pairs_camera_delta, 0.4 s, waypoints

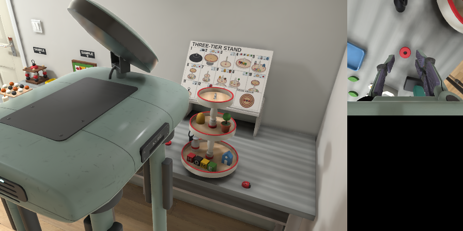R -36 89 1377, 14 86 50, 9 49 -87, 52. Base. Camera 816, 1 -87 -49

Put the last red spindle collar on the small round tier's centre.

position x=+5 y=+31 z=+18 rotation rx=+0.1 ry=-0.2 rz=-0.1 | base forward=+0 left=+0 turn_left=+0.0
